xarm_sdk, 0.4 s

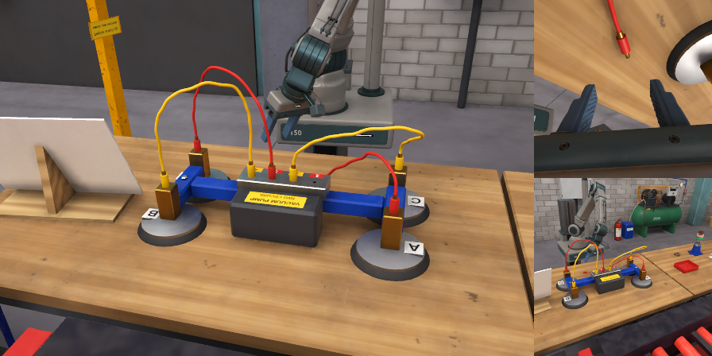R 454 -73 114, -16 -40 -90, 75 -64 15, 57. Base. Camera 1528 135 606, -85 -19 -49, -19 98 -4
arm.set_servo_cartesian([454.1, -72.9, 113.8, 170.7, 23.6, 45.8])
arm.set_gripper_position(437)
base.move(0.0, 0.0, 0.0)

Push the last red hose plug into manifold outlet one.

arm.set_servo_cartesian([460.4, -91.1, 61.0, 180.0, 30.7, 58.2])
